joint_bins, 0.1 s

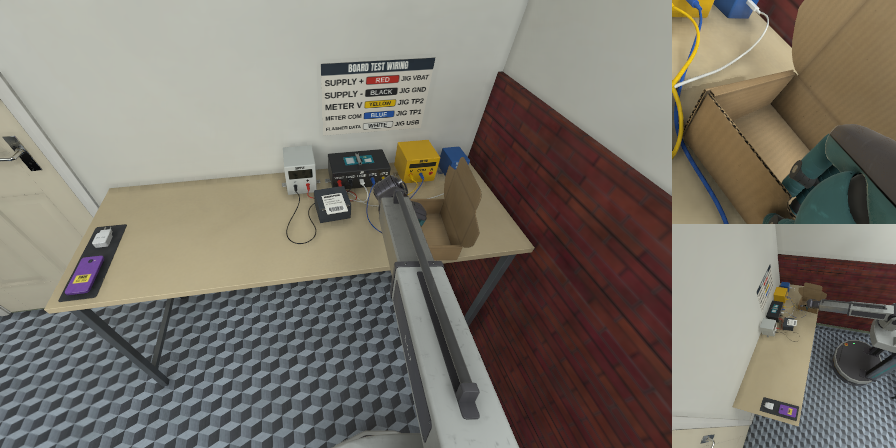R joints -1 80 237 -37 -73 83, 801 -86 46, -1 0 -100, 28 -96 0, 0, tips 16 41 122, 22 55 121, 5 51 123, -12 47 119, -28 50 106. Torso joints 688. Base. Head 0 46. Camera 35 171 849, 69 0 -72, 0 -100 0

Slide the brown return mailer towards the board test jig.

124 128 128 127 127 131 1 128 128 128 128 128 128 128 128 128 128 128 128 128 128 128 128 128 128 128 128 128
